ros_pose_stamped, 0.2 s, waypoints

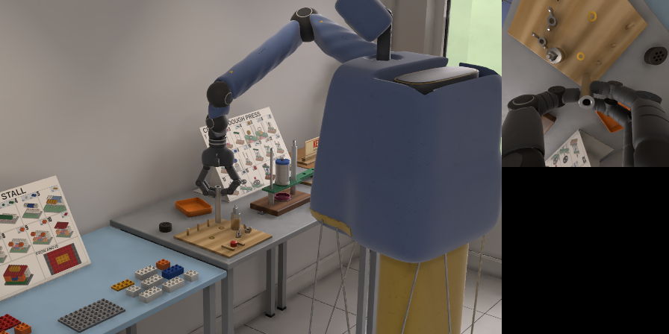R 652 110 852, 0 0 -100, 73 68 -1, 11, tips 0 -18 158, 15 16 160, -15 15 160. Base. Camera -1339 1729 1815, 71 -63 -32, -66 -75 0
pose: {position: {x: 0.6523, y: 0.1098, z: 0.8518}, orientation: {x: -0.397, y: -0.918, z: 0.002, w: 0.001}}
gripper: {position: 0.0111}
thumb: {thumb_x: 0.0000, thumb_y: -0.0182, thumb_z: 0.1579}
index: {index_x: 0.0152, index_y: 0.0159, index_z: 0.1599}
middle: {middle_x: -0.0152, middle_y: 0.0148, middle_z: 0.1596}
base: {forward: 0.0000, left: 0.0000, turn_left: 0.000}

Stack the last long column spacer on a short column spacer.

pose: {position: {x: 0.6524, y: 0.1021, z: 0.9045}, orientation: {x: -0.399, y: -0.917, z: -0.003, w: 0.002}}
gripper: {position: 0.0000}
thumb: {thumb_x: 0.0000, thumb_y: -0.0132, thumb_z: 0.1557}
index: {index_x: 0.0152, index_y: 0.0100, index_z: 0.1581}
middle: {middle_x: -0.0152, middle_y: 0.0112, middle_z: 0.1578}
base: {forward: 0.0000, left: 0.0000, turn_left: 0.001}
